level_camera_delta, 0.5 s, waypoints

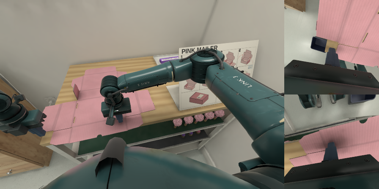R -101 464 273, 1 100 0, -98 1 -22, 0. L -412 444 199, 0 100 0, 97 0 24, 0. Base. Head -11 47. Camera 1344, 0 73 68, 100 0 0

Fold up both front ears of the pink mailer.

R500509500500500500501 L501532500500500500501 B500500500
